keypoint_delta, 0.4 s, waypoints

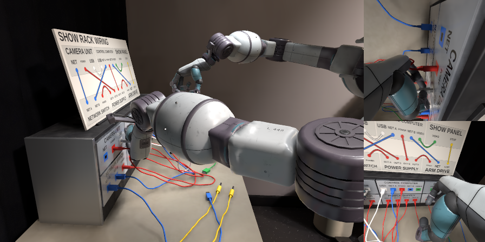R 9 172 1043, -18 94 -30, -87 -1 49, 21, tips 24 29 133, 25 87 135, 9 54 92. L -188 292 819, -47 14 87, -17 -98 7, 0, tips 23 -45 134, 28 -68 137, 9 -56 78. Base. Camera 1275, 0 26 97, 100 1 0

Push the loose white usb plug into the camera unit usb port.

R500500500503501498495501502t500500500i500499500m500500500 L491500500500496501502504501t505472483i506527479m500500500 B500500500
